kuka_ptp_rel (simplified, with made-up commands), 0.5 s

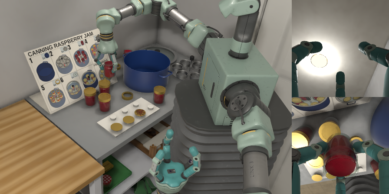R joints 115 58 -119 96 -107 101 2, 477 -378 166, -6 1 -100, -100 -2 6, 52, tips 0 -33 146, 28 16 146, -30 18 146. L joints 42 77 -79 122 -2 150 -29, 301 390 394, 0 0 100, 12 -99 0, 71, tips 0 44 146, 38 -22 146, -38 -22 146. Torso joints 379. Base. Camera 441 919 926, -9 -81 -58, -100 8 6

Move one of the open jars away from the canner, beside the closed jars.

R: PTP_REL {A1 -5.82, A2 -14.05, A3 4.96, A4 -9.34, A5 2.75, A6 -1.38, A7 9.52}
R: GRIP(36.8)
L: PTP_REL {A1 -0.11, A2 0.08, A3 0.07, A4 0.12, A5 -0.12, A6 0.05, A7 -0.11}
L: GRIP(71.1)
